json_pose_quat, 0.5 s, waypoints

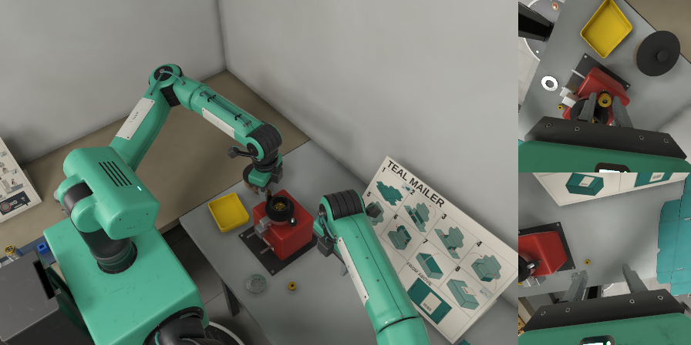R 467 -211 223, -1 0 -100, 1 -100 0, 66. L 487 82 178, 0 0 -100, 91 42 0, 31. Base. Camera 62 -536 1142, 36 55 -76, 80 -59 -5
{"right": {"position": [0.467, -0.211, 0.223], "rotation": [0.002, 1.000, 0.003, -0.003], "gripper": 0.066}, "left": {"position": [0.487, 0.082, 0.178], "rotation": [0.002, 0.539, 0.842, 0.001], "gripper": 0.031}, "base": [0.000, 0.000, 0.000]}

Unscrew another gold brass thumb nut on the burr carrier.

{"right": {"position": [0.468, -0.210, 0.223]}, "left": {"position": [0.487, 0.082, 0.179], "rotation": [0.001, 0.555, 0.832, 0.000], "gripper": 0.004}}
